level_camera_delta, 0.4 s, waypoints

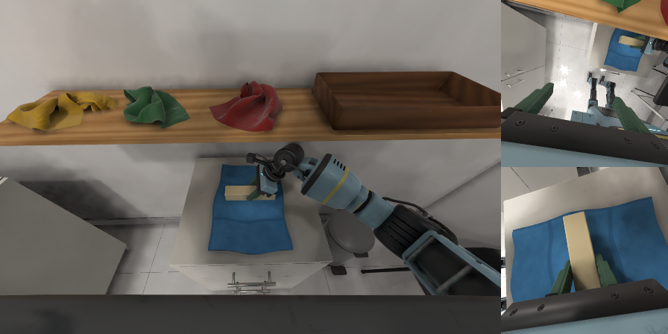R 0 518 334, -53 85 -1, 0 1 100, 40. L -284 41 140, 0 100 0, 100 0 0, 110. Base. Head 0 49. Camera 1324, 0 75 66, 100 0 0

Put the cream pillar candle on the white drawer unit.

R499511536501500501494 L500500500 E500499
